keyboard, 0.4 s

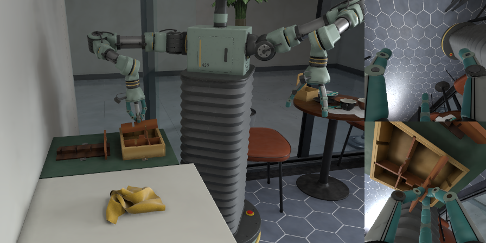R -197 521 1424, 11 99 -1, -22 3 97, 0, tips 0 -10 146, 5 6 145, -6 6 144. L 475 378 1173, 0 100 0, -95 0 33, 142, tips 0 82 147, 71 -41 147, -71 -41 147. Base. Camera 641, 0 35 94, 100 0 0

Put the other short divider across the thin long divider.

R> f13 j2 z16
